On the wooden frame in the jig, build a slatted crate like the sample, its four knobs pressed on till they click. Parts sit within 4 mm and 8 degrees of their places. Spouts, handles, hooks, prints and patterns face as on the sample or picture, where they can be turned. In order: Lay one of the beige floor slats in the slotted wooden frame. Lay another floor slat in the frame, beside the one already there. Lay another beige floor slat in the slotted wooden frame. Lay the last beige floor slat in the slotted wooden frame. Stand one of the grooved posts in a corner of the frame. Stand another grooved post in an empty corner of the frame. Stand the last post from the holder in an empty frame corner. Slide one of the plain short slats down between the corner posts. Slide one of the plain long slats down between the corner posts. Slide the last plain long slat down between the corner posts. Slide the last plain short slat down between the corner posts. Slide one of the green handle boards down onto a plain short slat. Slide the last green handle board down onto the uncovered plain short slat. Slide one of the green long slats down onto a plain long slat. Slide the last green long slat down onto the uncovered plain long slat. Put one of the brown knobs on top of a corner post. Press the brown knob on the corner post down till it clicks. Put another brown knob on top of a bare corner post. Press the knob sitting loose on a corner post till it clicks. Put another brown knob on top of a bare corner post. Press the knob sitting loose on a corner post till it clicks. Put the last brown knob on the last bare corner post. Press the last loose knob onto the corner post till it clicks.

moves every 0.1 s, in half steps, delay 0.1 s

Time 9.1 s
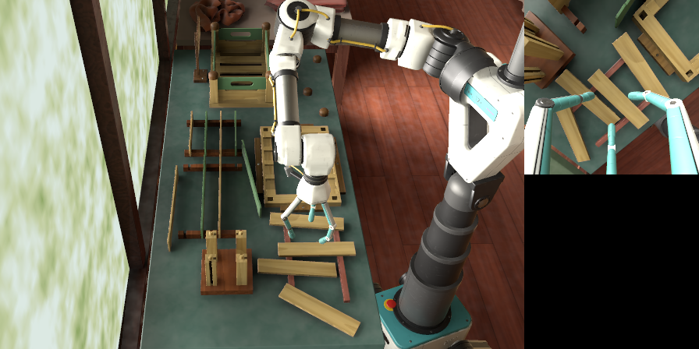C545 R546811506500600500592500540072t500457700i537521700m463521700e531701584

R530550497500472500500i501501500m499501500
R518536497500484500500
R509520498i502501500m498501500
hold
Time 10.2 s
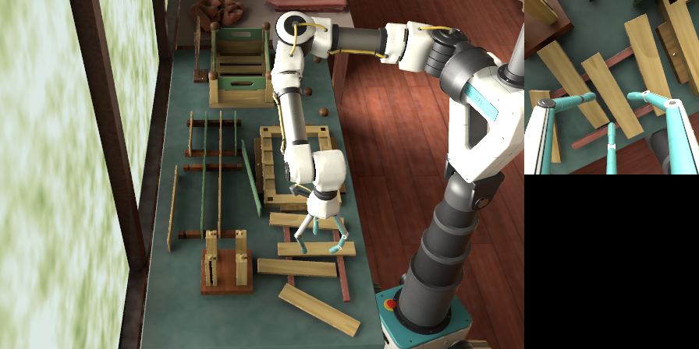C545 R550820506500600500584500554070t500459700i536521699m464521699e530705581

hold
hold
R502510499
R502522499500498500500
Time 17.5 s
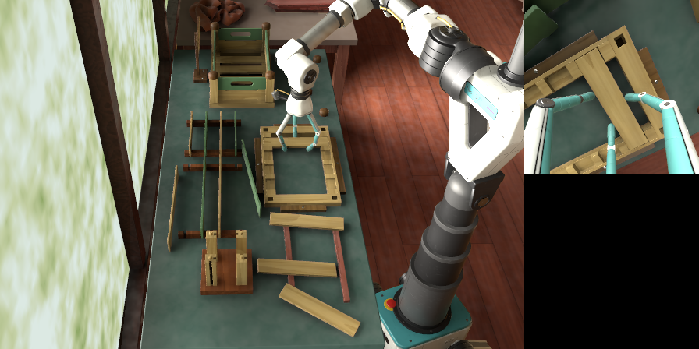C545 R539828615500600502583498556068t500458700i532518701m463521699e599717668

R502498499
R502496499
R502488499
R502476499
R504460495500498500500
R504452487500496500500
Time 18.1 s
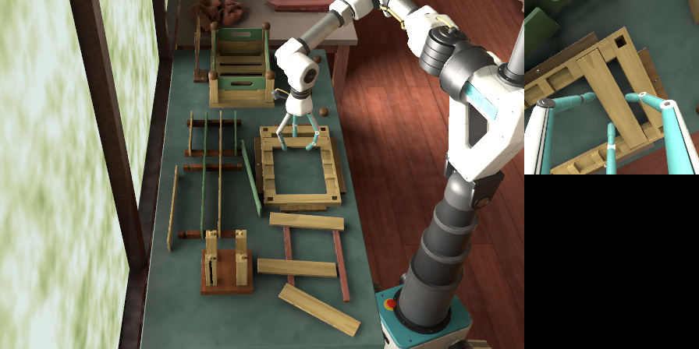C545 R539827615500600502583499556068t500458700i532518701m463521699e599717669

R505450454500486500500i504502499
R508454419500474500500i505503499
R510464384500462500500
R512474362500456500500
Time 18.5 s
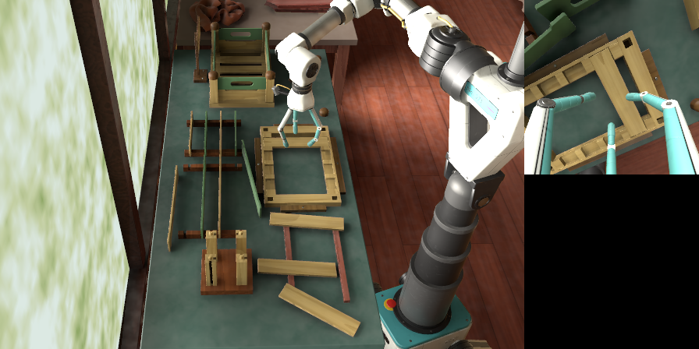C545 R540818607500600502577499563070t500458700i535521700m463521699e595716667

R513482352498452499500
R512488347498452499500e369482434
R513492345498450499500e366480418
R512494347498450499500e366476404
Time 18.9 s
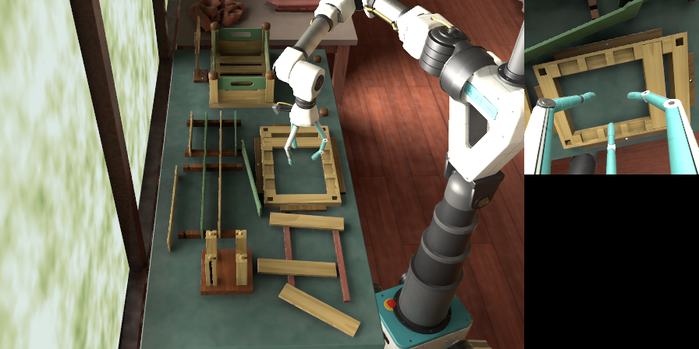C545 R541816586500600502560499580071t500458700i536521700m463521699e579714660

R514496348498450499500e373480393
R514498348498452499500e382486385
R514504354498454499500e394494379
R514508362498456499500e409498379
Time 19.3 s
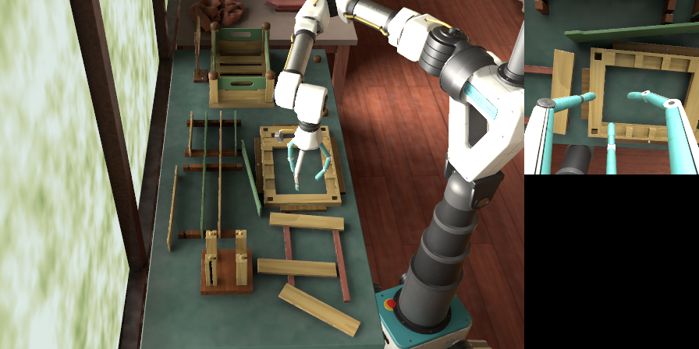C545 R543815561500600501535499594071t500458700i536521700m463521699e555710641

R512514383498462499500e430502393
R512518405498470501500
R507520435498480501500
R506522460498488501500
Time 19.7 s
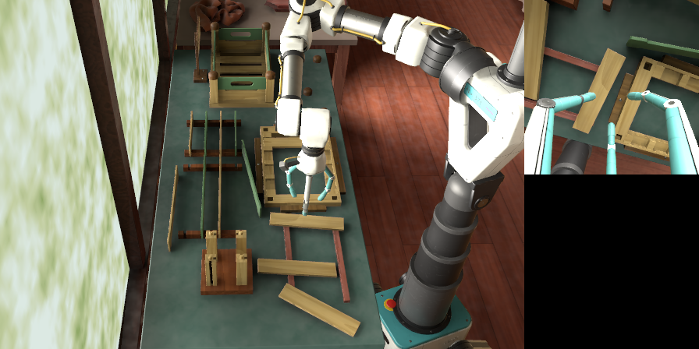C545 R545818538500600501511499599071t500458700i536521700m463520699e539711618

R503516482498494499500
hold
hold
R502498499
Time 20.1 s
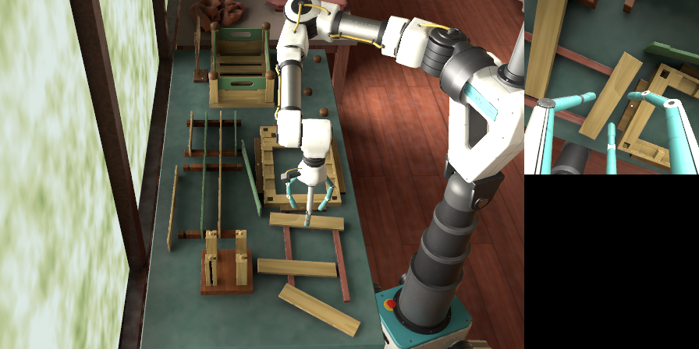C545 R545821535500600500507500600071t500458700i536521700m463520699e538712616

hold
hold
R502506499
R502516499
R502528501
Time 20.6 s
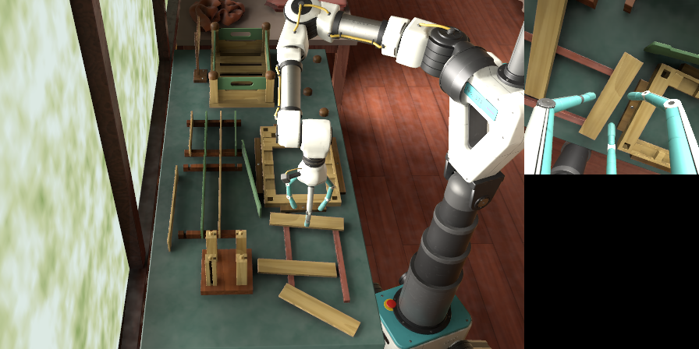C545 R545822535500600500507500600071t500458700i536521700m463520699e538713615

R502532499
R502528499
R504522499
hold
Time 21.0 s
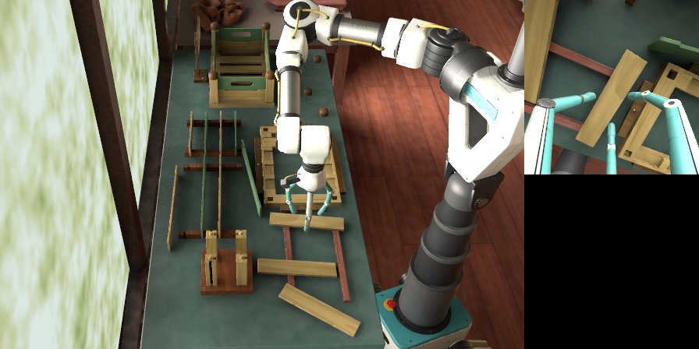C545 R545827535500600500507500600071t500458700i536521700m463520699e538715614

hold
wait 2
Rt500506500
hold
Rt500505500
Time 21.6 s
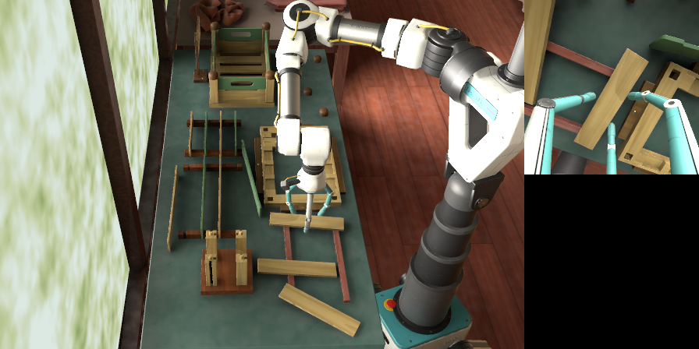C545 R545828535500600500507500600069t500461700i536521700m463520699e538716614

Rt500505500
Rt500505500
Rt500505500
Rt500505500
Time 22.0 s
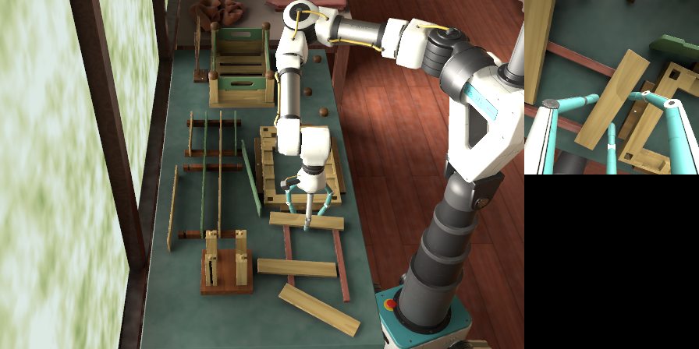C545 R545828535500600500507500600066t500466700i536522700m464521699e538716614

Ri500499499
Ri500498499
hold
hold
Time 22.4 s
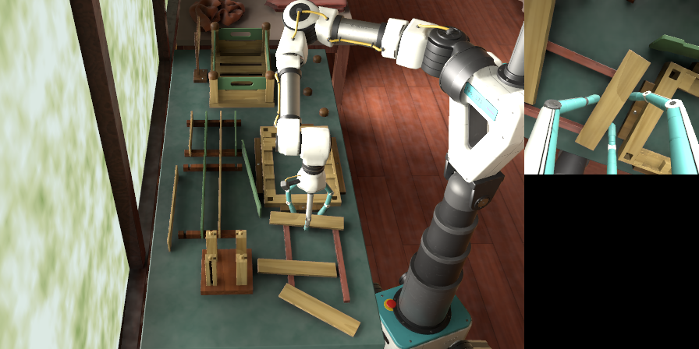C545 R545828535500600500507500600066t500468700i537523699m464522699e538716614

R502486499
R502474501
R501460519500498500500
R499456544500496500500
R498458585500494500500e554478600
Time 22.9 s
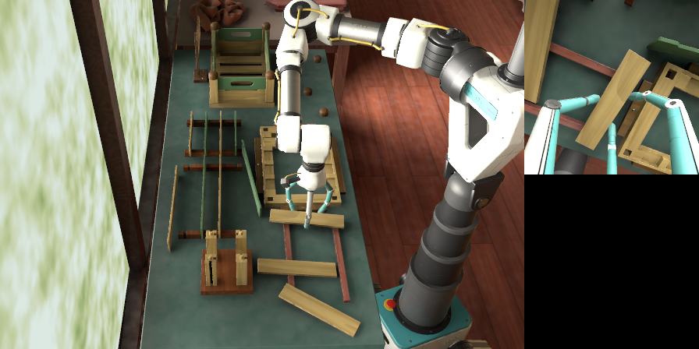C545 R545825535500600500507500600066t500467700i537522699m464522699e538714616

R493466621500494500500e580480630
R493476648500494500500e608492649
R492484658500492500500e628500653
R493492663500492500500
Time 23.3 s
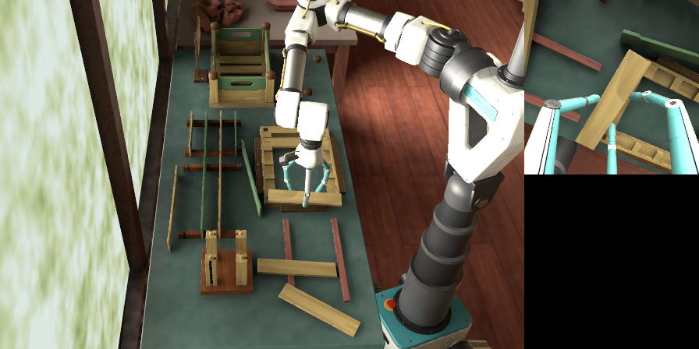C545 R543819556500600499503501600066t500467700i537522699m464522699e555711641

R491496662502492501500
R492502658502492501500
R492508652502492501500
R494514634502492501500
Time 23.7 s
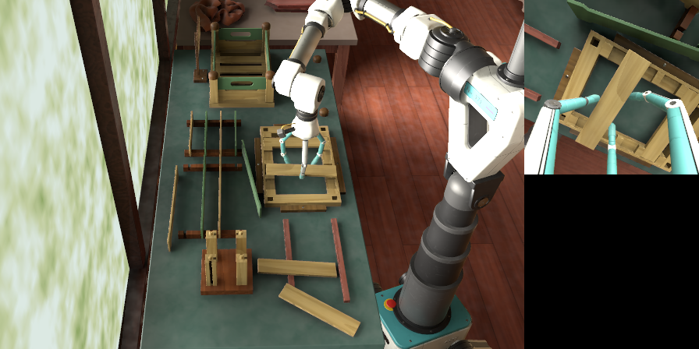C545 R541818580500600499499501600066t500467700i537522699m464522699e574714657

R497520610
R497524574502496501500
R499524544
R500518521
